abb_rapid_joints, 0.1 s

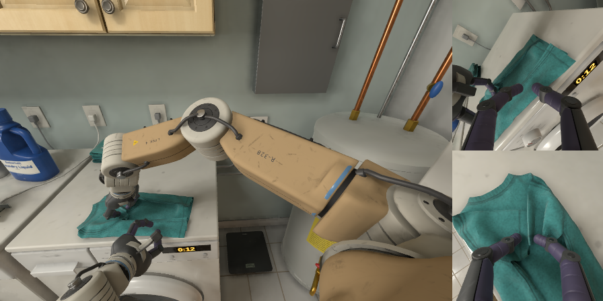R joints 102 0 -124 59 -48 3 -126, 609 -108 25, 47 8 -88, 21 -98 2, 18, tips 0 -17 147, 0 17 147. L joints 51 3 -75 95 -13 -53 103, 455 -140 46, 62 -62 -48, -72 -21 -66, 13, tips 0 15 146, 0 -15 147. Torso joints 456. Base. Head -45 31. Camera 90 -64 498, 60 -60 -52, -70 -71 0
T_ROB_R: MoveAbsJ [102.4,0.2,-124.4,58.9,-47.5,2.7,-126.3], vmax, fine, tool0;
T_ROB_R: g_MoveTo 18.1;
T_ROB_R: Set_thumb [0.0,-17.5,146.5];
T_ROB_R: Set_index [0.0,17.2,146.6];
T_ROB_L: MoveAbsJ [51.3,3.1,-75.1,94.6,-12.7,-53.1,102.7], vmax, fine, tool0;
T_ROB_L: g_MoveTo 12.7;
T_ROB_L: Set_thumb [0.0,14.7,146.3];
T_ROB_L: Set_index [0.0,-14.6,146.9];
Set_torso [456.3];
Set_base [0.0,0.0,0.0];
Set_head [-44.7,31.5];

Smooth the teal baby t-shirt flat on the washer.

T_ROB_R: MoveAbsJ [102.4,0.1,-124.5,58.6,-47.5,2.9,-126.5], vmax, fine, tool0;
T_ROB_R: g_MoveTo 10.9;
T_ROB_R: Set_thumb [0.0,-14.5,146.5];
T_ROB_R: Set_index [0.0,14.2,146.6];
T_ROB_L: Set_thumb [0.0,14.7,146.4];
T_ROB_L: Set_index [0.0,-14.4,146.9];
Set_base [0.0,-0.1,0.0];
